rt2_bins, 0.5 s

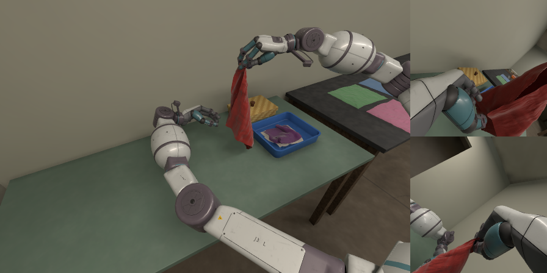R 828 -37 480, 56 51 -66, 13 73 67, 0, tips 21 50 153, 31 63 155, 6 58 153. L 897 53 213, -69 -62 -37, -69 72 9, 35, tips 21 -30 153, 30 -85 155, 6 -86 154. Base. Camera 278 513 773, 64 -41 -65, -58 -82 -5

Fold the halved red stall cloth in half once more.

0 128 128 128 128 128 128 255 128 128 128 128 128 128 128 128 128 118 121 127 128 128 126 181 128 128 128 128 128 128 128 128 128 128 128 128
